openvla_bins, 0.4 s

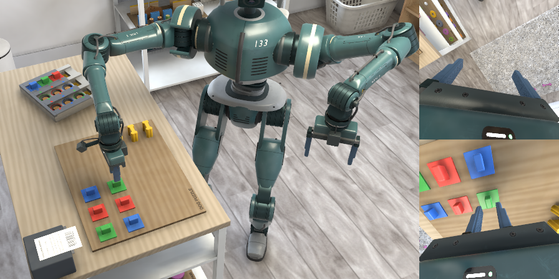R -296 107 1613, -3 73 68, -44 -62 65, 30. L 336 46 1452, -2 74 67, 97 19 -18, 110. Base. Camera 2092, 2 -74 -67

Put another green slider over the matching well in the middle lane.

128 135 134 127 130 128 70 128 128 128 128 128 128 255 128 128 128
